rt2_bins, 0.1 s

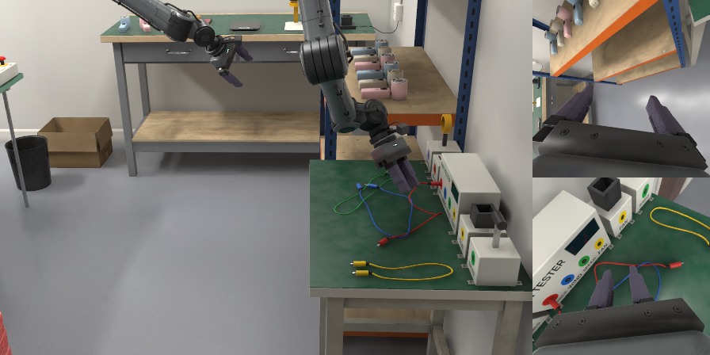R 225 -469 108, 8 -64 -76, -99 -12 0, 30. L 212 270 257, 71 0 -71, -66 -35 -66, 94. Base. Camera -935 -1464 833, 53 74 -42, 81 -59 -2

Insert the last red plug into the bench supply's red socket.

0 116 123 129 126 129 108 174 128 128 128 128 128 128 0 128 128 128
